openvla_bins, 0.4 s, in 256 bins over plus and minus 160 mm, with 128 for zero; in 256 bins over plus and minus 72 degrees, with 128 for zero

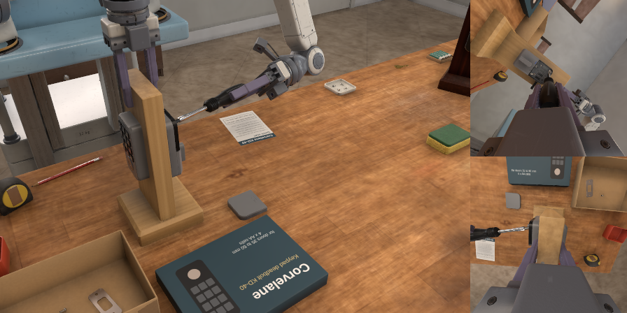R -163 -105 750, 1 81 59, -86 31 -41, 35. L -8 -117 872, -72 43 -55, 47 -29 -84, 29. Camera 649, -1 -80 -60

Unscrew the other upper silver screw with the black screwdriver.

128 128 128 128 128 128 80 128 126 126 62 166 78 60
